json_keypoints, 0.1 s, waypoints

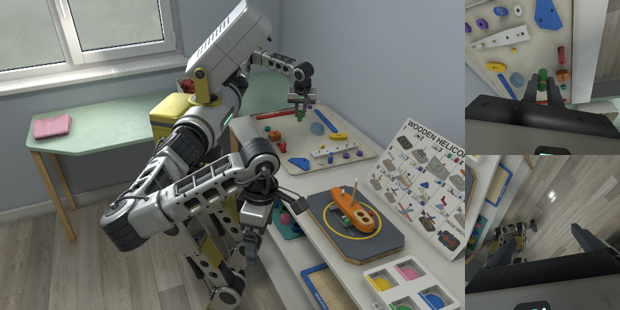R 331 -399 340, 0 0 -100, 0 -100 0, 110. L 265 443 199, -4 21 -98, -98 -19 0, 18. Base. Camera 476 -904 917, -30 77 -57, 94 34 -4
{"right": {"points": [330.8, -399.4, 460.0, 330.8, -334.4, 340.0, 330.8, -464.4, 340.0]}, "left": {"points": [269.7, 417.8, 316.5, 245.7, 439.3, 199.3, 283.4, 446.6, 199.2]}, "base": [0.0, 0.0, 0.000]}

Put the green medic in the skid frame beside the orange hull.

{"right": {"points": [331.4, -399.2, 459.9, 331.4, -334.2, 340.0, 331.4, -464.2, 339.9]}, "left": {"points": [304.0, 380.8, 336.5, 290.3, 404.9, 219.3, 310.2, 407.4, 219.3]}}
